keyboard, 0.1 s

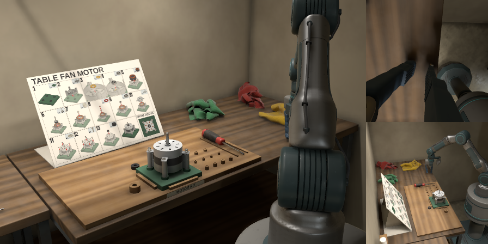R 380 563 1308, 0 100 0, 37 0 -93, 26. Base. Camera 579, -1 35 94, 100 2 0

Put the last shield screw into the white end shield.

-
